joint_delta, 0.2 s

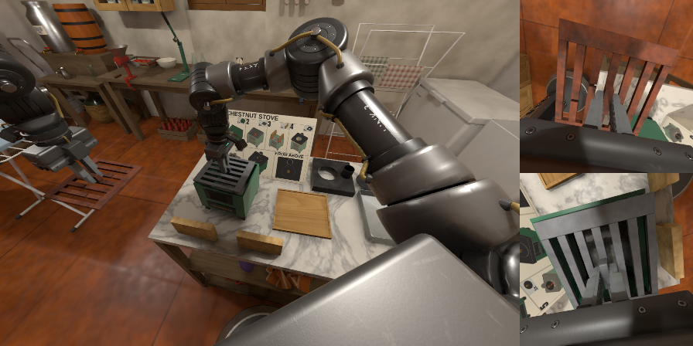R joints 111 6 -116 80 -70 24 115, 581 -86 207, 0 0 -100, -76 65 0, 12. L joints 124 23 -127 83 -72 34 20, 594 264 292, 0 0 -100, 82 -58 0, 12. Torso joints 778. Base. Head -23 46. Camera 127 -31 635, 64 -27 -72, -38 -92 0

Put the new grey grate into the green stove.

R496507495496503497490488 L503500502503498500502488 B500500500 E501500
